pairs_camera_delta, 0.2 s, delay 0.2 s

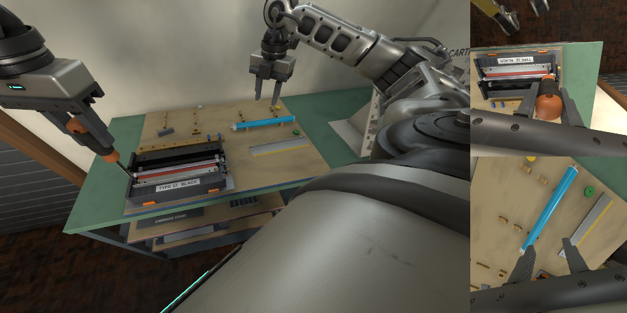R 98 -185 498, 0 63 78, 84 42 -34, 45. L -250 -32 278, -1 62 78, -100 -6 4, 33. Base. Head -38 51. Camera 419, 0 -63 -78

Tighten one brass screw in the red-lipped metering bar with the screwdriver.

R: position x=+0 y=+0 z=+0 | L: position x=-1 y=+2 z=+2 rotation rx=-0.2 ry=+35.3 rz=+44.0 grip=-33 | base forward=+0 left=+0 turn_left=+0.0
